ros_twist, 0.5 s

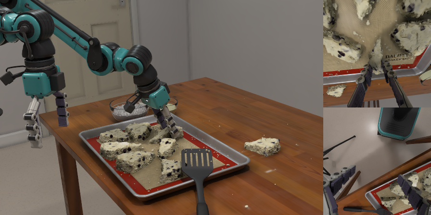R 526 -171 149, 0 0 -100, 0 100 0, 116. L 725 163 33, 24 30 -92, -78 63 0, 26. Camera 1022 -973 528, -25 91 -34, 97 25 -5

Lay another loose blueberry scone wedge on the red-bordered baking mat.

right_twist: {linear: {x: 0.000, y: 0.000, z: 0.000}, angular: {x: 0.00, y: 0.00, z: 0.00}}
right_gripper: {position: 0.116}
left_twist: {linear: {x: 0.000, y: 0.001, z: -0.002}, angular: {x: 0.00, y: 0.00, z: 0.00}}
left_gripper: {position: 0.026}
